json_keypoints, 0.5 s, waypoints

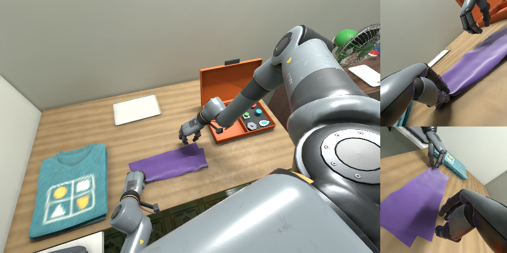R 487 -236 54, 1 1 -100, 27 96 1, 21, tips 17 28 124, 25 66 125, 6 65 125, -14 65 121. L 420 35 26, 30 -10 -95, -90 31 -32, 0, tips 16 -40 125, 24 -54 125, 6 -52 126, -13 -48 121. Base. Camera 114 -35 756, 52 -28 -81, -47 -88 0
{"right": {"points": [485.1, -237.0, 173.8, 481.3, -255.6, 53.5, 492.4, -215.8, 54.1], "thumb": [16.9, 27.5, 123.6], "index": [25.2, 65.6, 125.0], "middle": [5.6, 65.1, 125.0], "ring": [-14.2, 64.9, 121.5]}, "left": {"points": [384.3, 47.2, 139.7, 411.3, 38.5, 22.7, 429.2, 32.2, 29.0], "thumb": [15.7, -40.4, 124.5], "index": [24.1, -53.9, 125.2], "middle": [5.6, -52.2, 125.8], "ring": [-12.6, -47.5, 121.2]}, "base": [0.0, 0.0, 0.000]}

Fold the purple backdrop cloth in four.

{"right": {"points": [482.2, -246.4, 152.3, 480.1, -259.0, 32.1, 487.9, -231.2, 32.5], "thumb": [17.0, 33.4, 122.6], "index": [25.0, 59.8, 123.8], "middle": [5.6, 61.0, 123.9], "ring": [-14.0, 62.8, 121.4]}, "left": {"points": [384.7, 47.3, 139.4, 411.5, 38.5, 22.3, 429.5, 32.3, 28.6], "thumb": [18.4, -59.9, 117.6], "index": [23.1, -44.3, 121.6], "middle": [5.6, -44.8, 122.3], "ring": [-12.6, -48.0, 120.9]}}
